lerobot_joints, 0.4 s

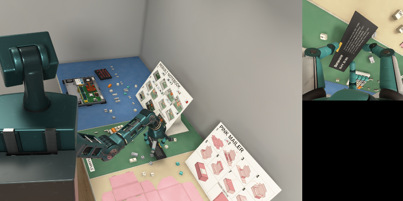R joints 51 41 63 -18 -68 -153, 422 -465 58, 0 0 -100, -23 97 0, 66, tips 0 -48 152, 33 19 151, -33 19 151. Torso joints 680. Base. Camera -543 -145 1139, 77 -21 -61, -16 -98 14
{"j1.pos": 50.6, "j2.pos": 40.9, "j3.pos": 63.3, "j4.pos": -17.6, "j5.pos": -68.0, "j6.pos": -152.7, "grip.pos": 45, "thumb_x.pos": 0.0, "thumb_y.pos": -48.0, "thumb_z.pos": 152.4, "index_x.pos": 32.7, "index_y.pos": 18.9, "index_z.pos": 151.4, "middle_x.pos": -32.8, "middle_y.pos": 18.9, "middle_z.pos": 151.4, "t1.pos": 679.8, "forward.pos": 0.0, "left.pos": 0.0, "turn_left.pos": 0.0}

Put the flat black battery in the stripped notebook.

{"j1.pos": 38.8, "j2.pos": 37.3, "j3.pos": 71.2, "j4.pos": -27.3, "j5.pos": -78.9, "j6.pos": -137.2, "grip.pos": 35, "thumb_x.pos": 0.0, "thumb_y.pos": -28.7, "thumb_z.pos": 148.6, "index_x.pos": 18.7, "index_y.pos": 11.0, "index_z.pos": 146.8, "middle_x.pos": -18.8, "middle_y.pos": 11.1, "middle_z.pos": 146.8, "t1.pos": 679.9, "forward.pos": 0.0, "left.pos": 0.0, "turn_left.pos": 0.0}
